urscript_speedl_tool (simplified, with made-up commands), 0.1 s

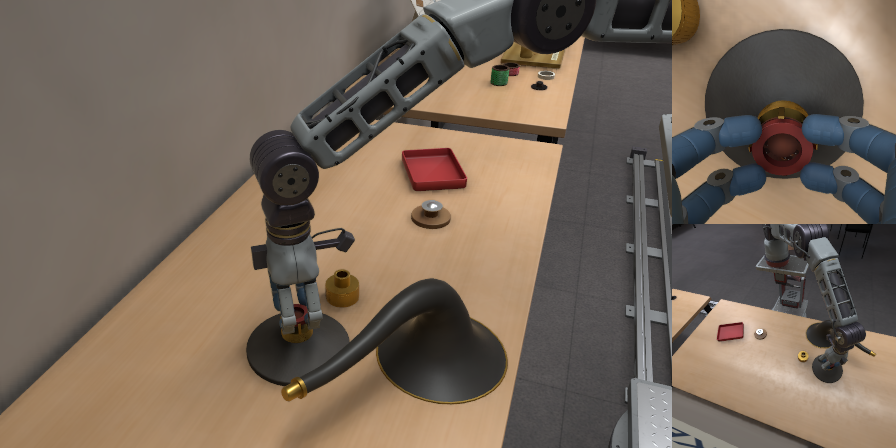R -75 612 697, 0 100 1, 26 1 -97, 25, tips 19 -21 131, 18 19 132, -18 19 132, -18 -21 132. Camera 677, -1 54 84, 100 2 0

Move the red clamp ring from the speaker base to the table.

speedl(in_tool([0.000, 0.000, 0.000, 0.00, 0.00, 0.00]), a=5)
rq_move(213)
set_thumb([-0.005, -0.015, -0.008])
set_index([0.000, -0.030, -0.010])
set_middle([0.000, -0.026, -0.016])
set_ring([0.000, 0.029, -0.010])
